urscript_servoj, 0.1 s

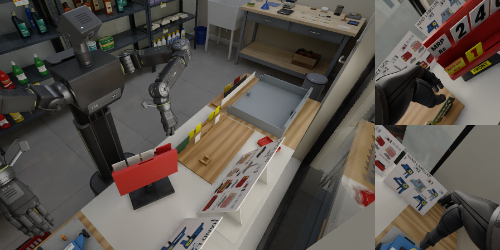R joints -20 127 19 76 125 -57 0, 551 -462 403, 0 0 -100, 100 0 0, 81, tips 13 -10 103, 18 89 104, 3 90 105, -11 90 102, -24 88 86. L joints 111 38 -107 117 75 -65 68, 483 67 218, -13 3 -99, -95 29 13, 12, tips 13 -27 104, 20 -52 106, 5 -52 105, -8 -34 55, -19 -33 48. Torso joints 761. Base. Camera 970 -412 937, -43 56 -70, 78 62 2
servoj([-0.3439, 2.2207, 0.3373, 1.3213, 2.1801, -0.9968, -0.0039]) # right
rq_move(0) # right
set_thumb([0.013, -0.010, 0.103]) # right
set_index([0.018, 0.089, 0.104]) # right
set_middle([0.003, 0.090, 0.105]) # right
set_ring([-0.011, 0.090, 0.102]) # right
set_little([-0.024, 0.088, 0.086]) # right
servoj([1.9289, 0.6559, -1.8629, 2.0445, 1.3152, -1.1394, 1.1822]) # left
rq_move(217) # left
set_thumb([0.013, -0.027, 0.104]) # left
set_index([0.020, -0.052, 0.106]) # left
set_middle([0.005, -0.052, 0.105]) # left
set_ring([-0.008, -0.034, 0.055]) # left
set_little([-0.019, -0.033, 0.048]) # left
set_torso([0.761])
set_base([0.000, 0.000, 0.0000])

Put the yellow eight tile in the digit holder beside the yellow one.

servoj([-0.3436, 2.2213, 0.3364, 1.3228, 2.1787, -0.9955, -0.0023]) # right
servoj([1.9267, 0.8578, -1.9202, 2.0891, 1.3065, -1.1166, 1.0615]) # left
rq_move(216) # left
set_index([0.020, -0.051, 0.106]) # left
set_little([-0.018, -0.034, 0.049]) # left
set_base([0.000, 0.000, 0.0001])
